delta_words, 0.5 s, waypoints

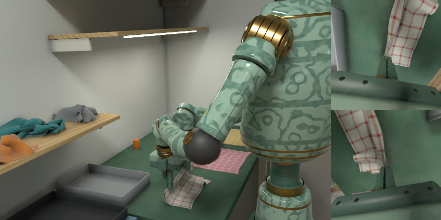R 57 526 1196, 1 100 0, -90 1 43, 2. L -16 527 1039, 1 100 1, 90 0 -43, 2. Base. Camera 579, -1 24 97, 100 5 0

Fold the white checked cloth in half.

R left 30 down 30 away 16 tipaway 0 close 1 L left 31 down 30 away 13 tipaway 0 close 2
